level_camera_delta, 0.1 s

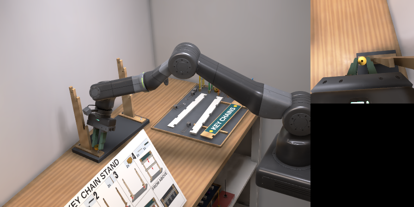R -314 1042 1468, -25 90 -34, -80 0 59, 25. Base. Camera 1107, -4 51 86, 100 8 0

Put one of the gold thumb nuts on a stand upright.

R500503501500500500475
